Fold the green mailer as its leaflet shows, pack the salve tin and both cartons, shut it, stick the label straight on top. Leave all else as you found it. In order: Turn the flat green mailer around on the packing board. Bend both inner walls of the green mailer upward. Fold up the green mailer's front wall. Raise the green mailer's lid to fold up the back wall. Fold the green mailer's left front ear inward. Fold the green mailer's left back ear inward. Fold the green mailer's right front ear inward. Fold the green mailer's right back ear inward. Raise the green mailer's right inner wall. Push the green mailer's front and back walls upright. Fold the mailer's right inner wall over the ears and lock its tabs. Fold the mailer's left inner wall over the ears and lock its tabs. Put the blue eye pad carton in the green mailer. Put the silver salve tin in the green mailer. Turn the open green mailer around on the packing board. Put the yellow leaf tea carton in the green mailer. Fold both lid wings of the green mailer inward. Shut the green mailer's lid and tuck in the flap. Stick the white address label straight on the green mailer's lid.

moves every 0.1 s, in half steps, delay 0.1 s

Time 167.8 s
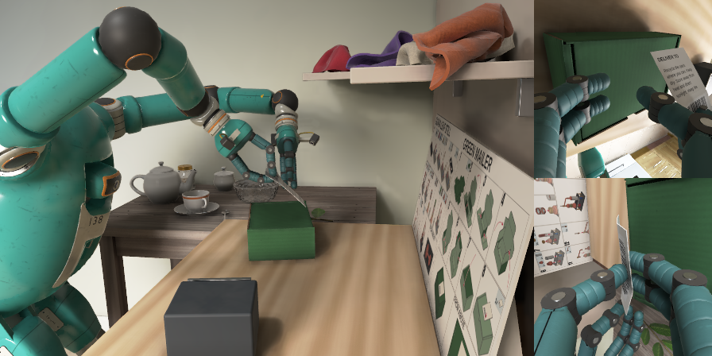C512 R500559508570571498429570502000t500497644i512508648m488510647e448489441 L512566533500576436500436424024t500521646i512480647m488480647e456521622

hold
hold
hold
hold
R500514502504504501500
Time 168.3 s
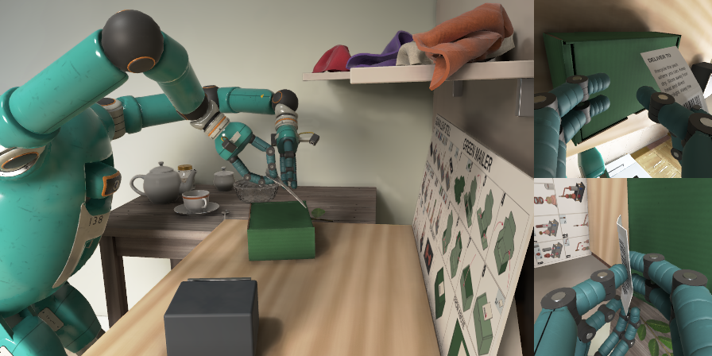C512 R500559509571570500430571500000t500497644i512508648m488510647e449489441 L512566533500576436500436424024t500521646i512480647m488480647e456521622

R499528504508510501500
R497534505508510499500
R492532503506506499500 L499500496
R488532502 L501502478
R484532500e508512511 L503504453
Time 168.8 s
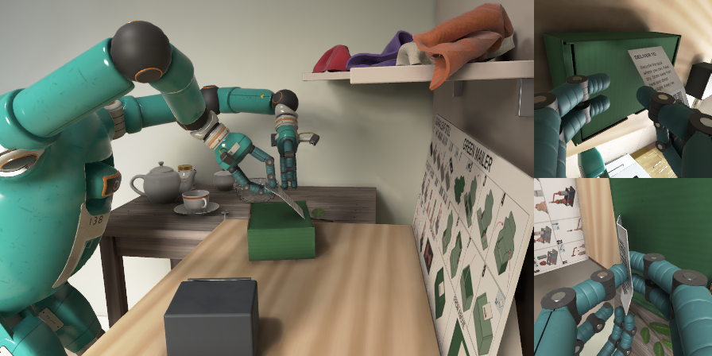C512 R500566510571571499430571508000t500497644i512508648m488510647e451494443 L512566533500576436500436424024t500521646i512480647m488480647e457521622

R484532500e508512511 L505506426
R486530500e507512509 L505508410
R490528498 L505514412
R492524499 L503520429
R496514501 L501526455
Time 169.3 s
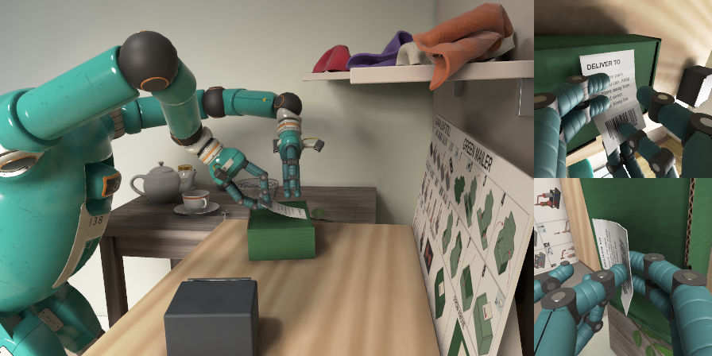C512 R496574510571571499430571508000t500497644i512508648m488510647e454497445 L513568514500577436500436423024t500521646i512480647m488480647e463522608

L501526478
R500500500 L499524494
Rt500508496i500495498 L500522498
L500522500
L500522500
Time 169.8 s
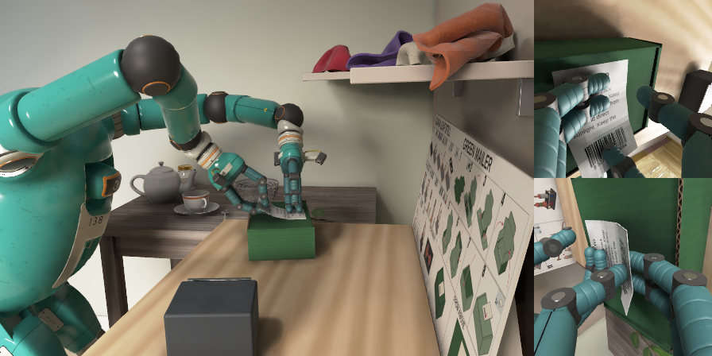C512 R495576510571571499430571508000t500497644i512508648m488510647e454499445 L513574507500577436500436423024t500521646i512480647m488480647e465525602

hold
L498516500i500496501m500496501
Li500494502
Rt500507497i500496499m500494498 Lm500494501
Rt500504498i500498499m500496499 Li500493502
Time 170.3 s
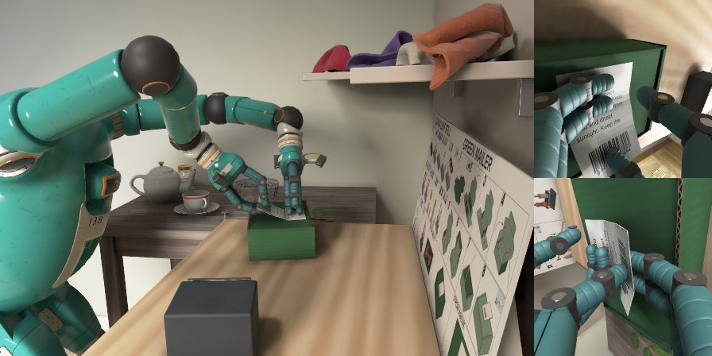C512 R495576510571571499430571508000t500497644i512508648m488510647e454499445 L513575508501577436500436423020t500521646i512484646m488484646e465526602

R502498500t500501500i500499500m500499500 Li500492502m500493502
R504496499t500499500i500501500m500500499 Li500491502m500493502
R506494499t500498500i500502500m500502500 Li500490502m500492502
R508496499500502502500t500496499i500503499m500503499 Lm500492502
R508496499498500514500t500495500i500505500m500504500 Li500489503m500491502
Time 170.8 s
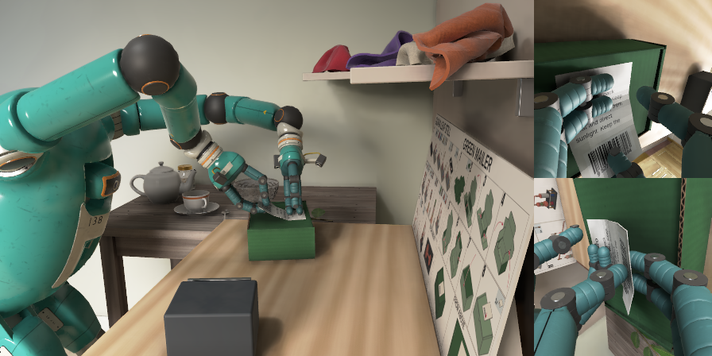C512 R496575510571571499430571508000t500495644i512510648m488512647e454498445 L513575507501577436500436423021t500521646i512483646m488483646e465526602

R508496499496496529500t500488501i500511499m500509499
R510498499496492543500t500488502i500511499 Li500489503m500491502
R508500499498490551500i500510498 Li500488503m500491502
R500498500497492549500t500495501i500507499m500502500 Lm500490502
R488498502498494543500m500499500e503502510 Li500487503
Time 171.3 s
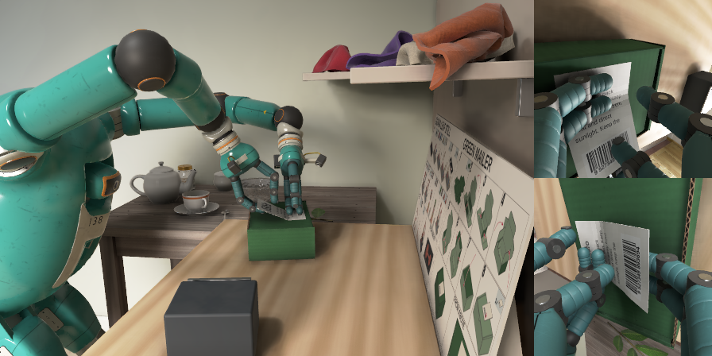C512 R497575510547588500412547503020t500482645i512519646m488521646e453497443 L513575507501577436500436423022t500521646i512483646m488482646e465526602

R474500502499496533500m500498500 Lm500490502
R466498501499498522500 Li500486503m500489503
R462498500499498518500
R462500500498500516500i500508501 L503518504i500485503
R474500500i500509502
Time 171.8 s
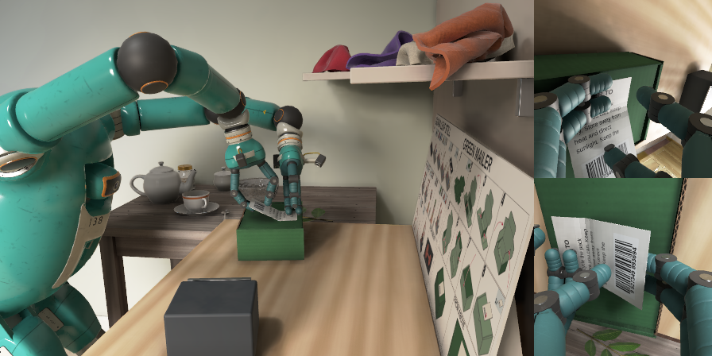C512 R493575510523597501403523500020t500480646i512517645m488520646e453498443 L513575507500576436500436424022t500521646i512482646m488482646e465526602

Ri500501501 Li500485503m500488503
Ri500496500
Ri500495500 Li500485503
Li500484503
Ri500498500 Lm500488503
